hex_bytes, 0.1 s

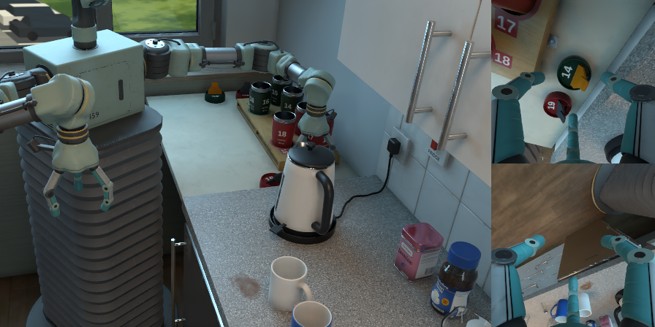R -306 701 997, 0 100 0, 68 0 73, 96, tips 0 -57 147, 48 28 147, -48 28 147. L 256 877 1551, 0 100 0, 95 1 -30, 96, tips 0 56 147, 49 -28 147, -49 -28 147. Base. Camera 1827, 3 51 86, 100 -6 0

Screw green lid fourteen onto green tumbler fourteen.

80080080080080080051B8008008008008008008008008007F58048077EE81B7ED539800800800800800800800800800800800800
